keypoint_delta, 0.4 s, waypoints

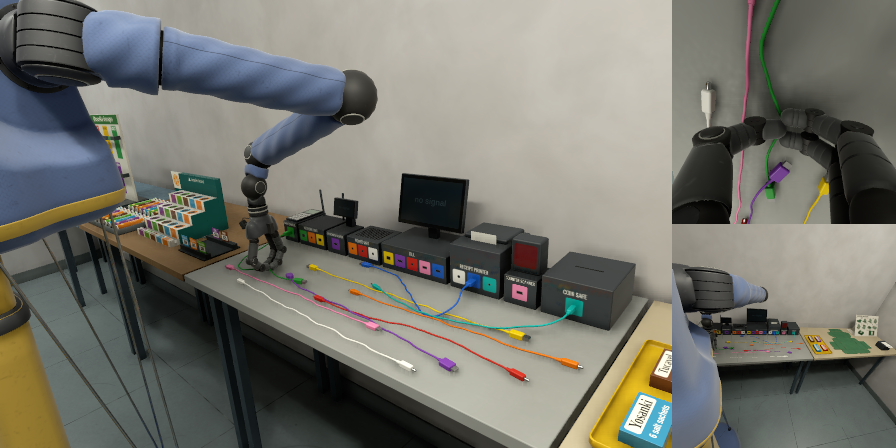R -265 556 1325, 3 100 -3, 60 1 80, 0, tips 0 -8 158, 15 6 159, -15 5 160. Base. Camera 570, -3 31 95, 100 9 0

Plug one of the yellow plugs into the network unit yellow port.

R495511502497500497502500504t500508495i500494497m500492495 B500500501
